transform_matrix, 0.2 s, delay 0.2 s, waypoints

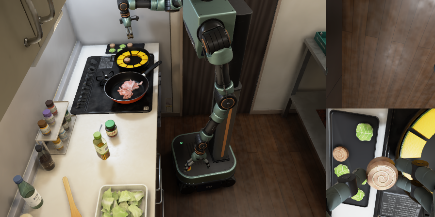R 422 -528 1030, -7 -8 -99, -2 100 -8, 33, tips 0 -25 145, 12 25 147, -12 25 146. L 140 315 555, 10 9 -99, -99 4 -9, 126, tips 0 75 145, 12 -74 147, -12 -74 147. Base. Camera 434 1231 2063, -8 -69 -72, -99 16 -5
right matrix: -0.997 -0.015 -0.074 0.422 -0.009 0.997 -0.083 -0.528 0.075 -0.082 -0.994 1.030; gripper: 0.033; thumb: 0.000 -0.025 0.145; index: 0.012 0.025 0.147; middle: -0.012 0.025 0.146
left matrix: -0.027 -0.995 0.097 0.140 -0.995 0.036 0.095 0.315 -0.098 -0.094 -0.991 0.555; gripper: 0.126; thumb: 0.000 0.075 0.145; index: 0.012 -0.074 0.147; middle: -0.012 -0.074 0.147
base: 0.000 0.000 0.000

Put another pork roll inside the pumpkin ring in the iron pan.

right matrix: -0.776 -0.631 0.008 0.439 -0.630 0.776 0.035 -0.467 -0.028 0.023 -0.999 1.007; gripper: 0.019; thumb: 0.000 -0.023 0.144; index: 0.012 0.023 0.146; middle: -0.012 0.023 0.146
left matrix: -0.026 -0.995 0.099 0.140 -0.995 0.036 0.093 0.316 -0.096 -0.096 -0.991 0.555
base: -0.001 0.000 0.000
